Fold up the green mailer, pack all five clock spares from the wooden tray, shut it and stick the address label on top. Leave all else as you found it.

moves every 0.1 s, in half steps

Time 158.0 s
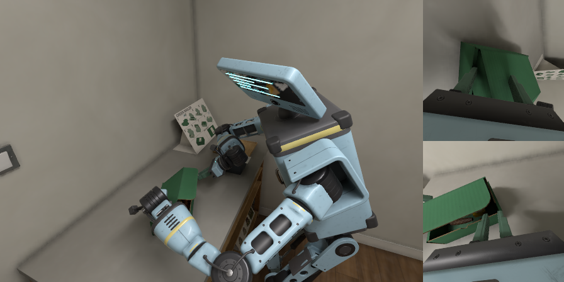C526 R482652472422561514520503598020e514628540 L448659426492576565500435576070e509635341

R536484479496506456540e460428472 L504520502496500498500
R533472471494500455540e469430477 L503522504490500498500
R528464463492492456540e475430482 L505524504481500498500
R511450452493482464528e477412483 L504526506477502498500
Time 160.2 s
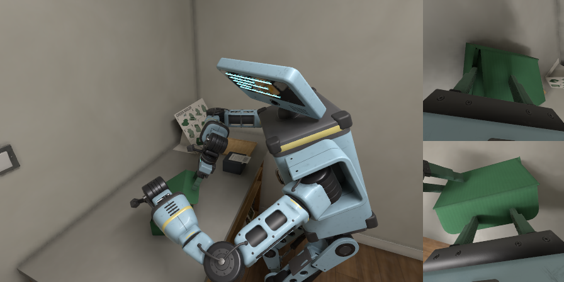C526 R477646451453588500500500600070e503601528 L448661427492586551500449586070e505631345

R478534501
R472528503
R468522503
R465516504
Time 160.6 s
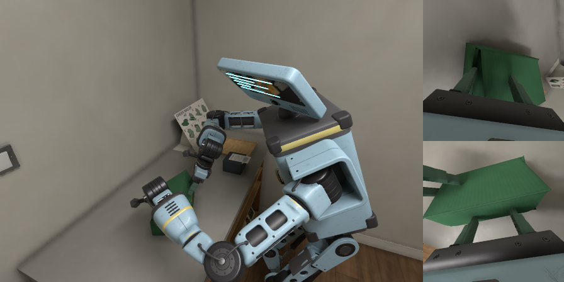C526 R471653451453588500500500600070e503605528 L448661427492586551500449586070e505631345

R465510504e499496497
R470510504 L504518500498502499500
R486518502 L504520502490502498500
R502528501 L504524502481500498500
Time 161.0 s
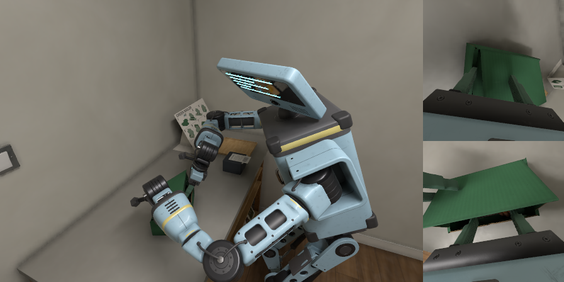C526 R468656451454589500500500600070e503605528 L448661427492587548500452588070e504631346

R509528500 L505526504477500498500
R513526500 L505526504477502498500
R513518500 L505528504475502497500
R517504501501502503480 L505528504474500499500
